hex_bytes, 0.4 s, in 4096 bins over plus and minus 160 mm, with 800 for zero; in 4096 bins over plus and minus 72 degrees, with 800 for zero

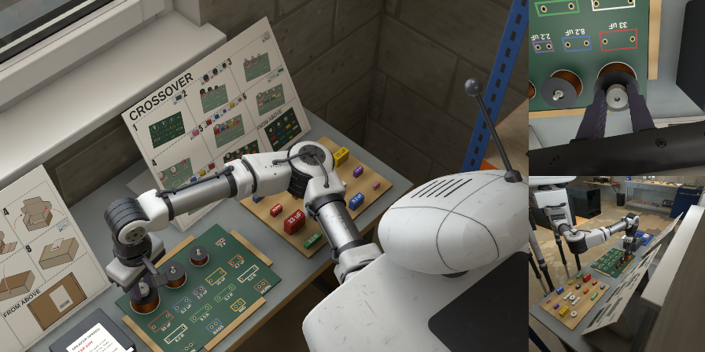R -239 1350 816, 0 100 0, -60 0 -80, 26. Base. Camera 2180, 0 77 63, 100 0 0

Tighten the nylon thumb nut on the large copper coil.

7FE7FE7FA7FB7FBD50D94800800800
